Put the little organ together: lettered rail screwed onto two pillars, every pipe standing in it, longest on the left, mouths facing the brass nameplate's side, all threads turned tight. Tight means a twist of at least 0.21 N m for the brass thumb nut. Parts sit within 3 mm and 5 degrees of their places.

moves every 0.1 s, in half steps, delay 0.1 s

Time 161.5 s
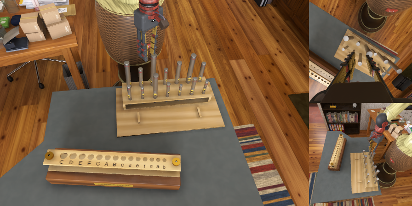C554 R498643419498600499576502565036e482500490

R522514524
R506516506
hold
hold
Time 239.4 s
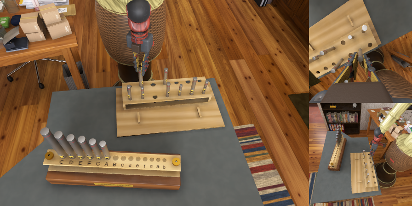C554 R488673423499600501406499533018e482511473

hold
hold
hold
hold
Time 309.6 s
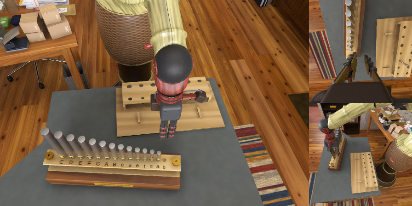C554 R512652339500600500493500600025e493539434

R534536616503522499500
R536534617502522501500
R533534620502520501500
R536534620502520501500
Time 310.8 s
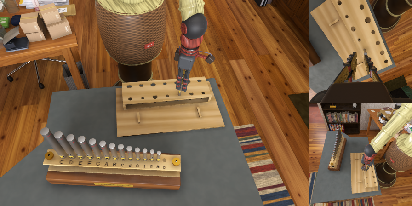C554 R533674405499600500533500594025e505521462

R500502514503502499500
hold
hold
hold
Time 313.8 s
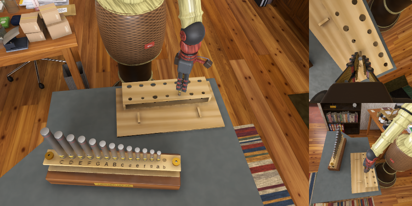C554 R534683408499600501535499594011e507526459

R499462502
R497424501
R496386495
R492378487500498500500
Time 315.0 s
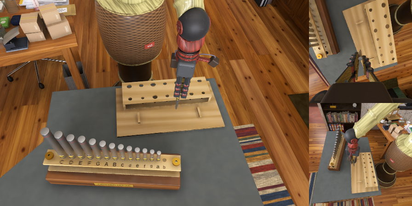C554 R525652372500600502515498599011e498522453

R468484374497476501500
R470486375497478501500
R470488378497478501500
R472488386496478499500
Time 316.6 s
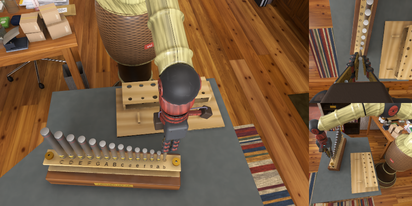C554 R512652323499600501484499599011e494554423

hold
hold
hold
R501512503
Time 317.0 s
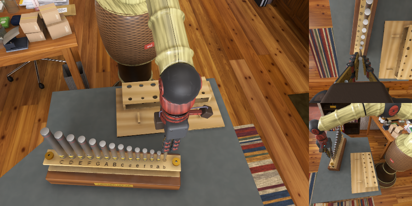C554 R513652323499600501484499599011e494554423

R501532503
R501550506
R502554504
R502548504
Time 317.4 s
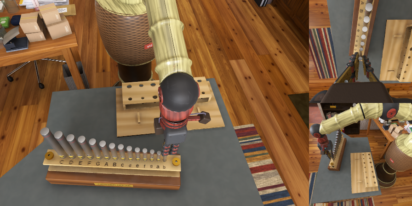C554 R513659323499600501484499599011e494557422

R501540503
R499530504
R499522504498498499500
R499512504
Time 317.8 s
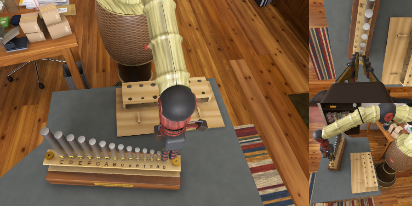C554 R513668323499600501484499599011e495562421

hold
hold
R501498503500502500513
hold
R502498504500500500500
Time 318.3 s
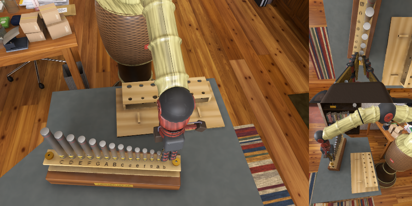C554 R513669323499600501484499599011e495563420

hold
R499496504
R499494504
hold
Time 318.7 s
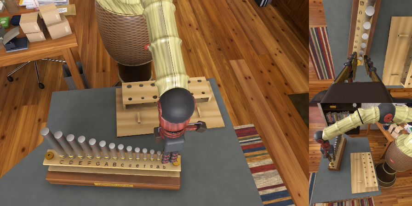C554 R513670323499600501484499599024e495563420

hold
hold
R501464503
R499430504500500500540
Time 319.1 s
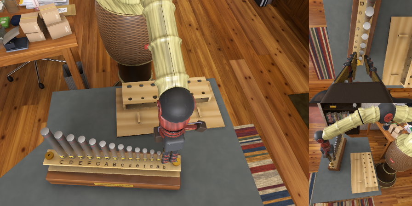C554 R513669323499600501484499599024e495563420

R501396503498500499540
R500386507500500500540
R497382515500500500540
R494392532502500501540
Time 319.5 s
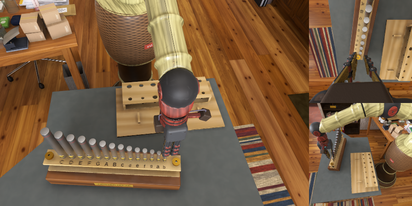C554 R513655323500600500484500599024e494553424

R488416562503500499540
R484442586501500498540
R483464587500500500540
R487474575502500501540
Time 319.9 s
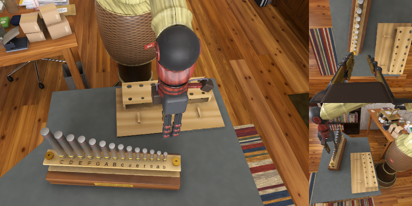C554 R511636331500600501484499599045e492536434

R492486552502500501540
R495494530502500501540
R497498515502500501533
hold
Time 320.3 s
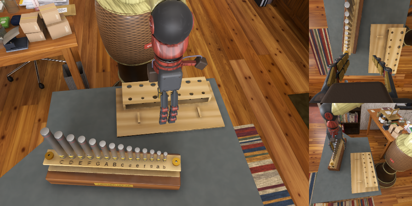C554 R509632344500600500484500599081e490526442

hold
hold
hold
hold
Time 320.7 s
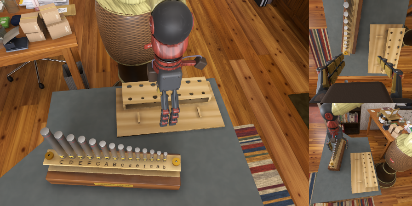C554 R509632345500600500484499599109e490526443

hold
hold
hold
hold
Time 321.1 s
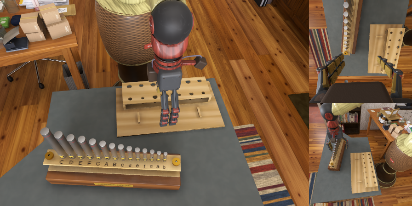C554 R509632345500600501484499599109e490526443

hold
hold
hold
hold
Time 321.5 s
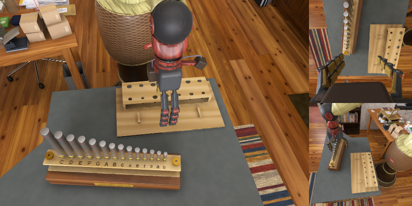C554 R509632345500600501484499599109e490526443

done
